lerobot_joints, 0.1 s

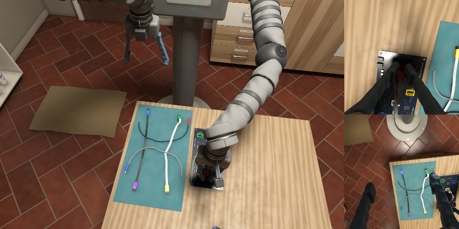R joints 102 38 -87 122 -115 115 -137, 399 -115 258, 0 0 -100, -6 100 0, 124. L joints 71 14 -71 49 94 -99 -118, 710 146 35, 11 -1 -99, -2 -100 1, 12. Camera 996 59 843, -54 -7 -84, -14 99 0
{"right_j1.pos": 101.6, "right_j2.pos": 38.1, "right_j3.pos": -86.6, "right_j4.pos": 122.4, "right_j5.pos": -114.8, "right_j6.pos": 115.2, "right_j7.pos": -136.6, "right_grip.pos": 100, "left_j1.pos": 71.1, "left_j2.pos": 13.7, "left_j3.pos": -71.1, "left_j4.pos": 48.5, "left_j5.pos": 94.4, "left_j6.pos": -99.2, "left_j7.pos": -118.2, "left_grip.pos": 10}

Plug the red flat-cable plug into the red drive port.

{"right_j1.pos": 101.6, "right_j2.pos": 38.1, "right_j3.pos": -86.6, "right_j4.pos": 122.4, "right_j5.pos": -114.8, "right_j6.pos": 115.1, "right_j7.pos": -136.6, "right_grip.pos": 100, "left_j1.pos": 71.5, "left_j2.pos": 13.1, "left_j3.pos": -70.9, "left_j4.pos": 47.2, "left_j5.pos": 94.2, "left_j6.pos": -98.9, "left_j7.pos": -119.0, "left_grip.pos": 0}
